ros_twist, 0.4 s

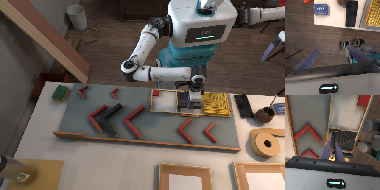R 427 -122 85, 2 6 -100, -97 24 0, 17. L 291 365 212, 0 0 -100, 0 -100 0, 128. Base. Camera 871 -448 975, -52 8 -85, 16 99 -1

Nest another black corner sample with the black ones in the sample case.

right_twist: {linear: {x: -0.001, y: 0.001, z: -0.044}, angular: {x: -0.11, y: 0.10, z: 0.00}}
right_gripper: {position: 0.012}
left_twist: {linear: {x: 0.000, y: 0.000, z: 0.000}, angular: {x: 0.00, y: 0.00, z: 0.00}}
left_gripper: {position: 0.128}
cmd_vel: {linear: {x: 0.000, y: 0.000}, angular: {z: 0.000}}
